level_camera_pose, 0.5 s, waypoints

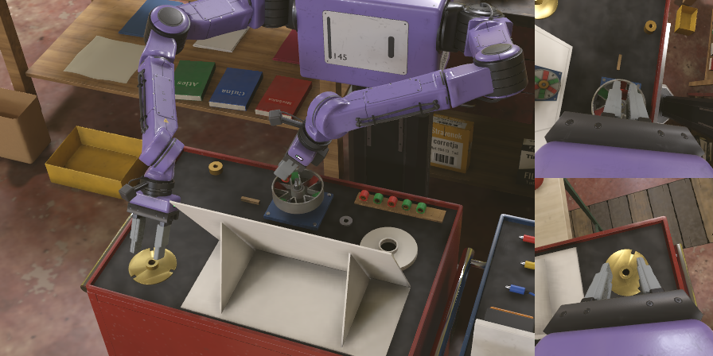R -356 1348 1233, -23 83 -51, -91 0 41, 45. L -68 1294 1394, -50 84 20, 37 0 93, 15. Base. Camera 1403, -6 69 73, 100 8 0
R411837558477583449409500541045 L483824599450584520537500593015 B500500500

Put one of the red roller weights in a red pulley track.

L483827598449584520537500593009
